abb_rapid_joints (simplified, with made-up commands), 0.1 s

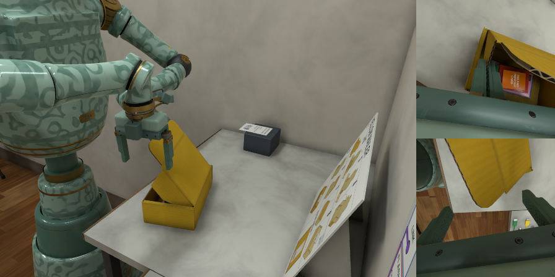R joints 81 30 -94 108 105 -97 15, 407 -91 974, 2 4 -100, 100 6 2, 109. L joints 53 29 -98 121 46 -123 154, 387 107 907, 67 13 -73, 27 -96 7, 2. Torso joints 409. Base. Camera 786 -617 1335, -35 83 -43, 92 39 1
T_ROB_R: MoveAbsJ [80.6,30.4,-93.9,108.3,104.6,-97.3,15.2], v10, fine, tool0;
T_ROB_R: g_MoveTo 109.3;
T_ROB_L: MoveAbsJ [52.8,28.8,-97.7,121.1,46.3,-123.1,153.9], v10, fine, tool0;
T_ROB_L: g_MoveTo 1.7;
Set_torso [408.9];
Set_base [0.0,0.0,0.0];

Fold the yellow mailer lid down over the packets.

T_ROB_R: MoveAbsJ [76.1,24.8,-91.1,101.2,103.2,-93.2,4.7], v300, fine, tool0;
T_ROB_L: MoveAbsJ [52.9,28.9,-97.8,121.1,46.2,-122.7,153.9], v10, fine, tool0;
T_ROB_L: g_MoveTo 0.0;
